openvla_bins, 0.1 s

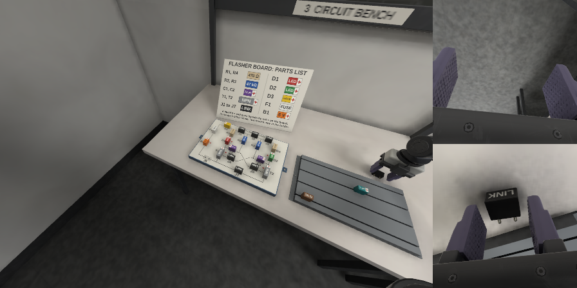R 687 117 597, 0 62 79, 75 52 -41, 47. L -564 127 268, 0 62 79, 43 -71 56, 94. Base. Head -25 52. Camera 553, 0 -62 -79

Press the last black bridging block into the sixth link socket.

129 130 131 128 128 128 127 128 128 128 128 128 128 255 128 128 128 128 128
